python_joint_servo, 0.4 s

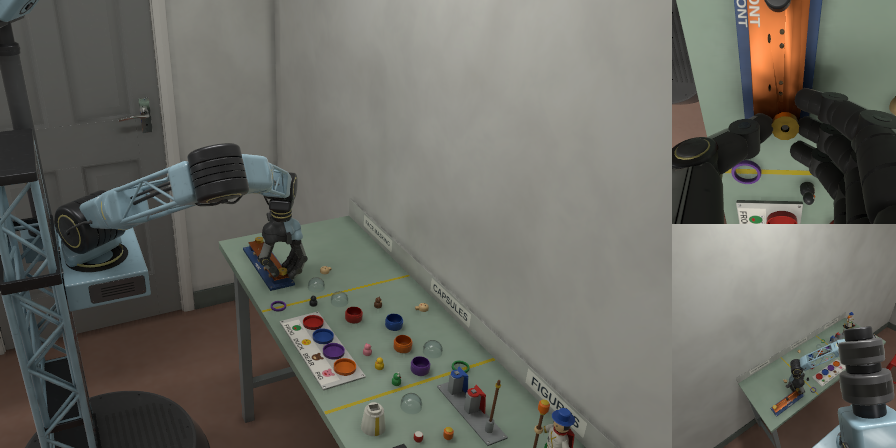R joints 59 60 74 126 108 -61 -123, 574 -29 54, 0 0 -100, 100 0 0, 22, tips 0 -22 175, 30 19 177, 0 23 178, -30 19 177. Torso joints 461. Base. Camera 14 -1658 1138, 36 80 -47, 92 -40 2
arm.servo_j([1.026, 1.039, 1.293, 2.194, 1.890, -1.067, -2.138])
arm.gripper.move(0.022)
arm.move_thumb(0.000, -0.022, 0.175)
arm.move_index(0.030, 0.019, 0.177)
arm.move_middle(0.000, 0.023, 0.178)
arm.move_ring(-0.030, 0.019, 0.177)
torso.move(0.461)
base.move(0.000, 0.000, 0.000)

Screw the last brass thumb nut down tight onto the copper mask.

arm.servo_j([0.987, 0.951, 1.218, 2.191, 1.956, -0.978, -1.480])
arm.gripper.move(0.009)
arm.move_thumb(0.000, -0.017, 0.173)
arm.move_index(0.030, 0.018, 0.177)
arm.move_middle(0.000, 0.017, 0.177)
arm.move_ring(-0.030, 0.017, 0.177)
